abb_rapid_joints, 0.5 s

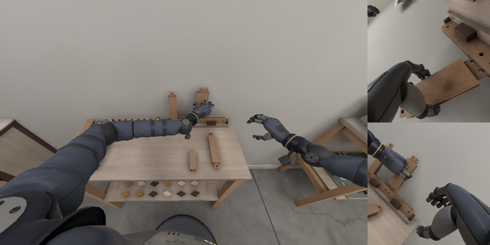R joints 89 71 -119 111 -84 -15 164, 562 -225 170, 51 39 -76, 60 47 65, 57, tips 15 11 125, 21 83 126, 4 83 125, -12 84 122, -28 86 109. L joints 62 27 -88 90 -32 -41 15, 696 33 171, 97 23 -7, -23 97 0, 58, tips 14 -10 124, 24 -83 126, 6 -83 125, -10 -43 56, -22 -42 51. Torso joints 766. Base. Head 12 47. Camera 128 16 617, 67 14 -73, 21 -98 0
T_ROB_R: MoveAbsJ [89.5,71.5,-118.7,110.9,-83.6,-15.0,163.7], vmax, fine, tool0;
T_ROB_R: g_MoveTo 57.2;
T_ROB_R: Set_thumb [15.4,10.7,124.7];
T_ROB_R: Set_index [20.7,83.0,125.7];
T_ROB_R: Set_middle [4.0,82.8,125.2];
T_ROB_R: Set_ring [-12.3,83.6,122.0];
T_ROB_R: Set_little [-27.8,85.8,109.4];
T_ROB_L: MoveAbsJ [61.9,26.9,-87.7,89.8,-32.0,-41.3,14.5], vmax, fine, tool0;
T_ROB_L: g_MoveTo 58.2;
T_ROB_L: Set_thumb [14.0,-9.7,124.3];
T_ROB_L: Set_index [24.1,-82.6,125.6];
T_ROB_L: Set_middle [6.5,-83.2,125.3];
T_ROB_L: Set_ring [-10.5,-43.0,55.8];
T_ROB_L: Set_little [-21.9,-41.6,51.0];
Set_torso [766.0];
Set_base [0.0,0.0,0.0];
Set_head [12.0,47.0];

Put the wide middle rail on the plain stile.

T_ROB_R: MoveAbsJ [89.5,71.5,-118.7,111.0,-83.5,-15.0,163.6], vmax, fine, tool0;
T_ROB_R: g_MoveTo 57.6;
T_ROB_R: Set_thumb [15.4,10.8,124.7];
T_ROB_R: Set_index [20.7,83.2,125.7];
T_ROB_R: Set_middle [4.0,83.7,125.2];
T_ROB_R: Set_ring [-12.2,83.8,122.0];
T_ROB_R: Set_little [-27.9,85.8,109.4];
T_ROB_L: MoveAbsJ [60.8,27.5,-87.4,89.8,-35.2,-41.0,17.6], vmax, fine, tool0;
T_ROB_L: g_MoveTo 43.7;
T_ROB_L: Set_thumb [16.0,-27.7,122.3];
T_ROB_L: Set_index [22.7,-74.8,124.7];
T_ROB_L: Set_middle [6.0,-73.8,123.2];
T_ROB_L: Set_ring [-10.7,-43.4,55.6];
T_ROB_L: Set_little [-21.5,-41.6,51.0];
Set_head [12.1,47.0];
